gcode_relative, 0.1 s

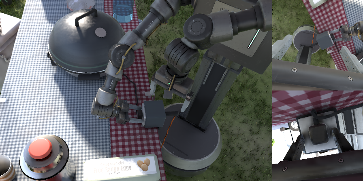R 409 -207 57, -59 71 -37, -77 -64 1, 63. L 509 -64 428, 0 0 -100, 0 -100 0, 110. Camera 1001 75 1106, -54 -29 -79, -56 83 7

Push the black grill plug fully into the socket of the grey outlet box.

T1 G91 G1 X0.8 Y-1.6 Z1.9 A0.2 B0.0 C0.0 S63.8
T2 G91 G1 X-0.2 Y-0.6 Z0.0
